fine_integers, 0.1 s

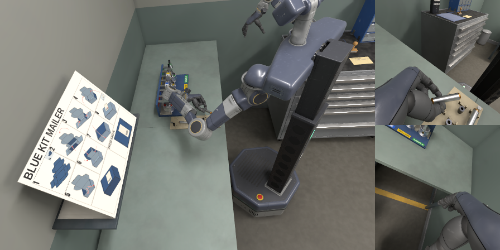R 422 -366 242, -24 -11 -97, 87 41 -26, 96, tips 15 -12 123, 21 106 124, 4 106 125, -13 107 122, -28 104 102. L 376 214 61, -66 -6 -75, -15 99 6, 2, tips 15 -34 124, 16 -58 125, 7 -45 63, -10 -42 56, -22 -42 51. Base. Camera -249 936 1074, 47 -43 -77, -75 -66 -9
42194,-36596,24221,-16006,-25164,3333,9600,1495,-1204,12306,2111,10566,12424,395,10633,12532,-1254,10669,12162,-2815,10436,10223,37565,21392,6069,2096,-24072,-14,233,1507,-3437,12430,1573,-5846,12543,652,-4494,6251,-973,-4250,5606,-2201,-4194,5124,0,0,0

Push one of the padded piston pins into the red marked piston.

42129,-36631,24248,-16010,-25162,3327,9600,1492,-1200,12307,2113,10562,12425,393,10631,12533,-1256,10666,12164,-2816,10434,10224,38796,21611,6024,-866,-24176,-1741,0,1621,-5093,11842,1846,-4256,11960,644,-4508,6306,-980,-4266,5579,-2171,-4195,5125,-8,1,0
